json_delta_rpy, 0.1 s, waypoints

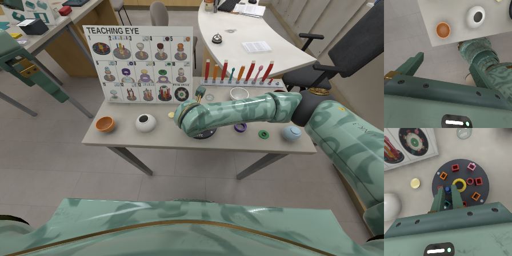R 460 8 52, 57 0 -82, -1 -100 -1, 17. L 382 362 269, 0 0 -100, -41 -91 0, 110. Base. Camera 158 3 478, 52 2 -86, 4 -100 0

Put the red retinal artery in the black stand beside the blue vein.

{"right": {"position": {"x": 0.4, "y": -0.5, "z": 10.6}, "rotation": {"roll": -0.1, "pitch": -0.5, "yaw": 0.5}}, "left": {"position": {"x": -0.3, "y": -0.6, "z": 1.1}}, "base": {"forward": 0.1, "left": -0.1, "turn_left": 0.0}}
